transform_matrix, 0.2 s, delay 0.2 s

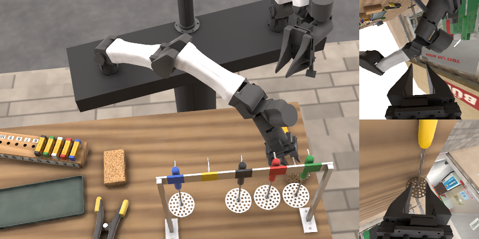R 566 143 50, 64 31 -70, 9 88 47, 32. L 394 161 243, 51 -86 10, 83 52 20, 32. Camera 1116 -246 1228, -55 8 -83, 26 96 -8
right matrix: -0.762 0.089 0.642 0.566 0.362 0.880 0.307 0.143 -0.537 0.466 -0.703 0.050; gripper: 0.032
left matrix: 0.219 0.833 0.509 0.394 0.016 0.518 -0.855 0.161 -0.976 0.196 0.100 0.243; gripper: 0.032

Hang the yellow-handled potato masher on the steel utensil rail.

right matrix: -0.758 0.096 0.645 0.573 0.367 0.880 0.300 0.147 -0.539 0.465 -0.703 0.026
left matrix: 0.221 0.832 0.508 0.394 0.016 0.518 -0.855 0.161 -0.975 0.198 0.101 0.243
